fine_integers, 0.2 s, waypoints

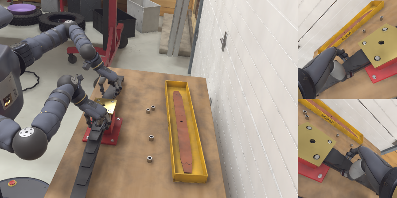R 489 -17 124, 1 3 -100, 100 2 1, 43, tips 16 17 125, 25 76 125, 7 75 125, -10 43 56, -22 42 51. L 483 242 124, 1 -3 -100, -100 -2 -1, 43, tips 14 -17 124, 23 -76 125, 5 -75 125, -10 -43 56, -22 -42 50. Base. Camera 731 -982 892, -4 85 -53, 99 10 8
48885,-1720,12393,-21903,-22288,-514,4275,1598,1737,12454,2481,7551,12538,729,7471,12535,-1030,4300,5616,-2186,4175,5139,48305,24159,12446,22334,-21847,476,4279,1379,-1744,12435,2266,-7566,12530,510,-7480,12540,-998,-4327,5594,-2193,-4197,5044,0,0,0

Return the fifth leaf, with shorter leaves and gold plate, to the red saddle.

48781,-1762,12576,-21890,-22313,-554,2791,2009,6534,10441,2149,4890,11740,570,4912,11509,-1045,4331,5602,-2123,4123,5163,48164,24023,12525,22312,-21897,494,2813,1846,-6443,10446,2122,-5079,11826,514,-5048,11592,-1021,-4270,5578,-2155,-4199,5034,13,0,3
